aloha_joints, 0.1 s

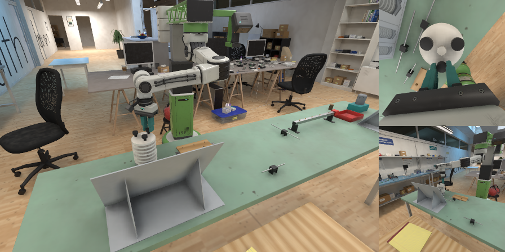R joints -5 85 96 92 -86 -85 131, 686 -331 195, -1 1 -100, -62 -79 0, 23. Torso joints 509. Base. Camera 1511 -353 616, -86 23 -45, 26 97 0
[-0.087, 1.489, 1.678, 1.607, -1.495, -1.477, 2.282, 0.25, 0.509, 0.000, 0.000, 0.000]

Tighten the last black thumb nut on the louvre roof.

[-0.086, 1.502, 1.691, 1.608, -1.498, -1.464, 2.750, 0.00, 0.510, 0.000, 0.000, 0.000]
